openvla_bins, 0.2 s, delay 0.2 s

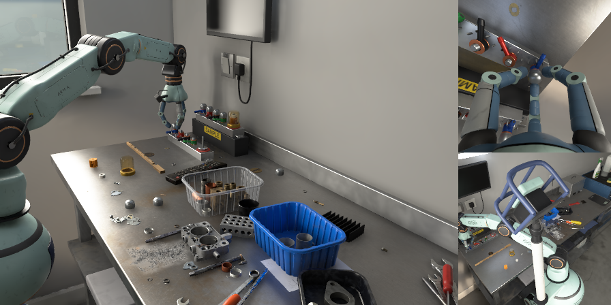R -197 -104 1560, -1 94 35, -50 -30 81, 29, tips 0 -22 146, 19 11 146, -20 11 147. Base. Camera 488, 1 -94 -34

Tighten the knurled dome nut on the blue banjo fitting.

128 128 128 127 43 96 52 128 128 128 128 128 128 128 128 128 128 128 128
